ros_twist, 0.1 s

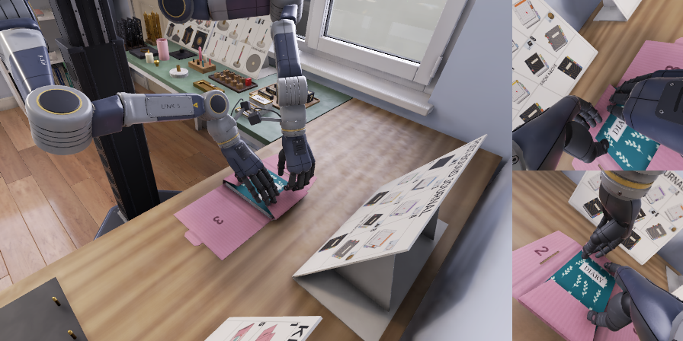R 480 117 784, -11 7 -99, 98 16 -10, 96, tips 13 24 124, 25 135 106, 4 142 113, -17 136 106, -36 119 90. L 554 187 805, -26 10 -96, -90 33 28, 31, tips 15 -24 124, 21 -70 125, 3 -70 125, -12 -70 121, -28 -72 110. Base. Camera 899 -300 1324, -52 56 -64, 70 71 5

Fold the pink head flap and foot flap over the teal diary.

right_twist: {linear: {x: 0.000, y: 0.000, z: 0.000}, angular: {x: 0.00, y: 0.00, z: 0.00}}
right_gripper: {position: 0.096}
right_thumb: {thumb_x: 0.000, thumb_y: 0.000, thumb_z: 0.000}
right_index: {index_x: 0.000, index_y: 0.000, index_z: 0.000}
right_middle: {middle_x: 0.000, middle_y: 0.000, middle_z: 0.000}
right_ring: {ring_x: 0.000, ring_y: 0.000, ring_z: 0.000}
right_little: {little_x: 0.000, little_y: 0.000, little_z: 0.000}
left_twist: {linear: {x: 0.000, y: 0.000, z: 0.000}, angular: {x: 0.00, y: 0.00, z: 0.00}}
left_gripper: {position: 0.031}
left_thumb: {thumb_x: 0.000, thumb_y: 0.000, thumb_z: 0.000}
left_index: {index_x: 0.000, index_y: 0.000, index_z: 0.000}
left_middle: {middle_x: 0.000, middle_y: 0.000, middle_z: 0.000}
left_ring: {ring_x: 0.000, ring_y: 0.000, ring_z: 0.000}
left_little: {little_x: 0.000, little_y: 0.000, little_z: 0.000}
cmd_vel: {linear: {x: 0.000, y: 0.000}, angular: {z: 0.00}}
